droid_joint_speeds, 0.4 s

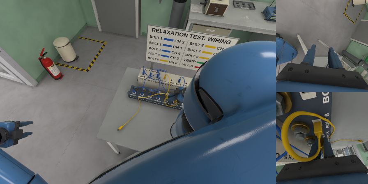R joints 67 9 78 38 -98 -104, 348 -503 923, 49 40 -78, -63 78 1, 15. L joints 17 14 112 26 -106 -134, 556 265 1124, 40 -32 -86, 67 -54 51, 40. Torso joints 838. Base. Head -36 57. Camera 87 -41 1751, 44 -32 -84, -58 -81 0

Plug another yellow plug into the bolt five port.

[0.00, 0.02, -0.11, -0.01, 0.07, -0.05, 1.00, -0.01, 0.00, 0.00, -0.01, 0.00, 0.01, 0.58, 0.000, 0.000, 0.000, 0.000, 0.00, 0.00]
